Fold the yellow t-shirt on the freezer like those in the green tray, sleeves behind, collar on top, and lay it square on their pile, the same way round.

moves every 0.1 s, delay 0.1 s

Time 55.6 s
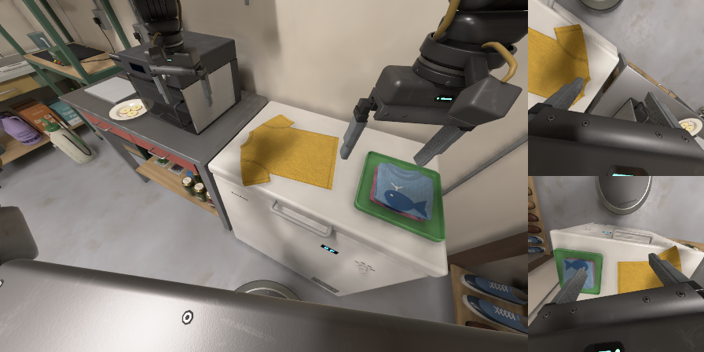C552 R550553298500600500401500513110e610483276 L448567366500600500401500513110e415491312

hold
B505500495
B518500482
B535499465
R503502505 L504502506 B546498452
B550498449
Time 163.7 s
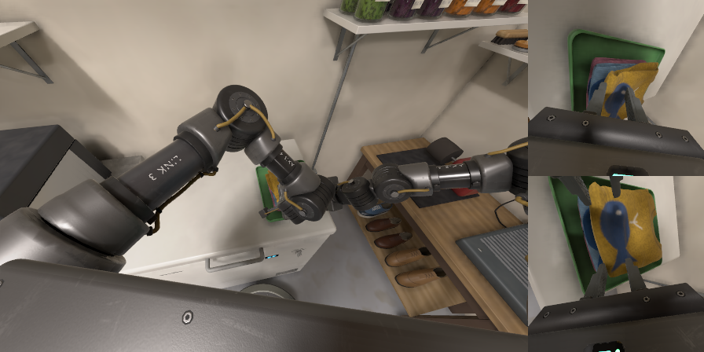C552 R547647340460578549484442579034e628557297 L520647335497581559484441579034e487551322

R504487493492500497504e498480504 L497487492492501496504
R504485494490501496500e494477505 L496486491490501496500e479477510
R504485494490501496500 L495486491490501496500e482473507
R503489496493500497500 L497489494e488478504
L498495496497500499500e494491502
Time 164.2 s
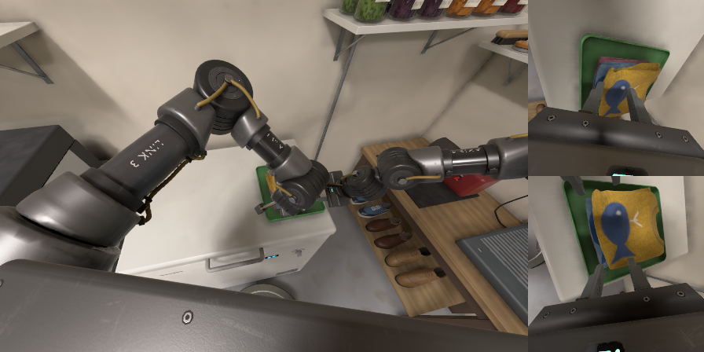C552 R550641337464584539483453586042e627548297 L518641331502587548483453586042e480541325

L500499499499500500500
R501501500
hold
hold
hold
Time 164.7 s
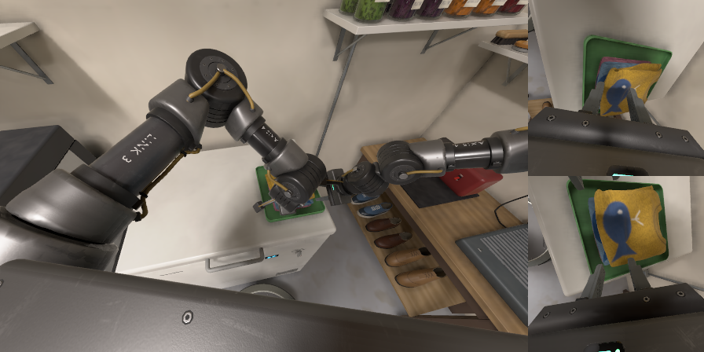C552 R550640337465586536482455588042e626546298 L518639330503589546483455588042e478539326

R502492496496501499503 L496494495496500498503
R505485493493502497507 L492487492493500497507
R507480492491502496500 L487483492491500497500
R508481492491501495505 L483483493491500498505
R512481493492501495500 L479483494491500499500
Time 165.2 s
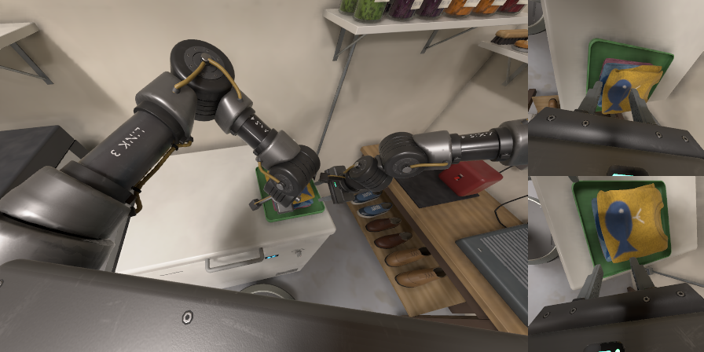C552 R551636335468589531482462591049e625540298 L515636328506592539481462591049e471536329

R516482494493501495504 L476483496492500499504
R520481496493501495500 L471483498492500499500
R522481497492500495505 L466483500492500500505e453485506
R524480499492500495500 L460482502492500500500e446483504
R526480499492501495504 L456482503492500499504e441484501
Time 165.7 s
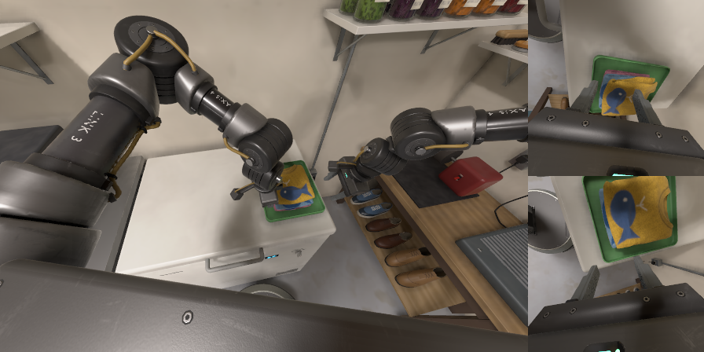C552 R559626332475595520481475595063e625529296 L503628326507596527481475595063e453529333

R527480499493501496500 L455483503492500499500
R527481500494501496500 L456484504492500500500
R525484500495500496500 L460486504493500500500
R522487501496500497503e506495492 L466489504495499500503
R517490501496500497500e505500495 L474492503496500500500
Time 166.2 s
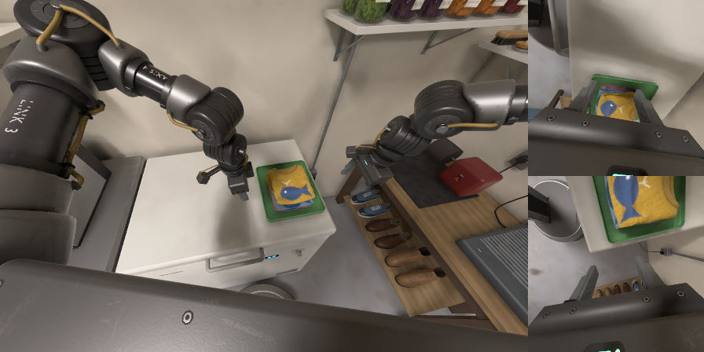C552 R572618332482598509481487597067e628521291 L483620328508599514481487597067e425523332

R512493501 L481494503497500500500
R507496500 L490496502
hold
hold
hold
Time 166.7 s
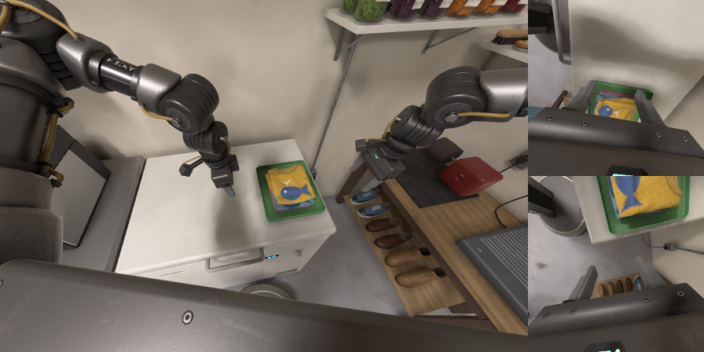C552 R577614332484599506480491598070e630521289 L475617329509599510480492598070e414522329

hold
hold
hold
hold
hold
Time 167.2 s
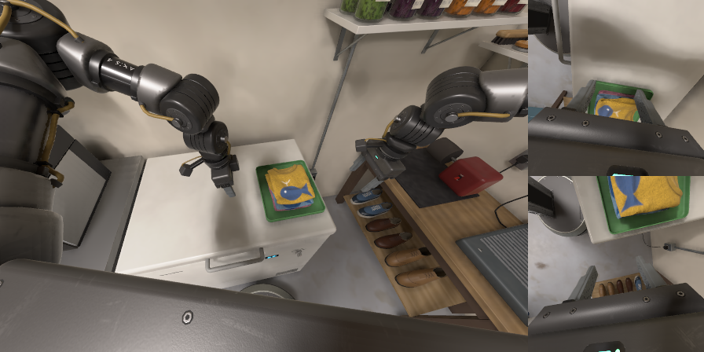C552 R577614332484599506480491598070e629521289 L475617329509599510480492598070e414522329

hold
hold
hold
hold
hold
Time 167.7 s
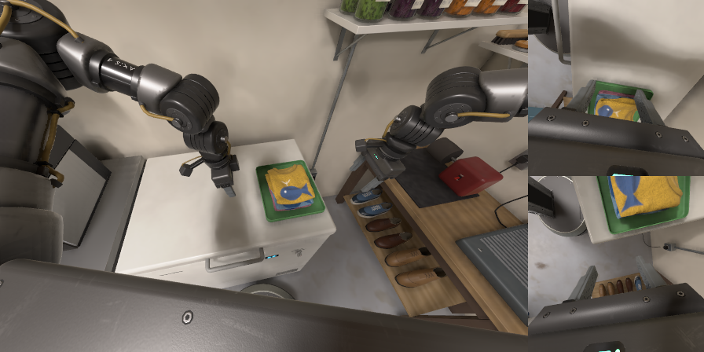C552 R577614332484599506480491598070e629521289 L475617329509599510480492598070e414522329

done
